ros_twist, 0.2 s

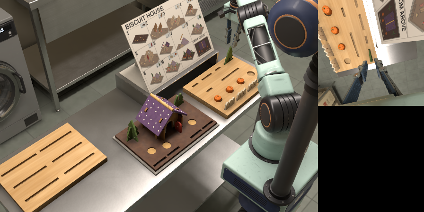R 537 -469 141, 1 -1 -100, 100 0 1, 26. Base. Camera -288 825 1196, 50 -51 -70, -71 -71 0

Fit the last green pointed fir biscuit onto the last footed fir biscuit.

twist: {linear: {x: 0.000, y: 0.005, z: -0.084}, angular: {x: 0.03, y: 0.03, z: 0.00}}
gripper: {position: 0.026}
cmd_vel: {linear: {x: 0.000, y: 0.000}, angular: {z: 0.00}}
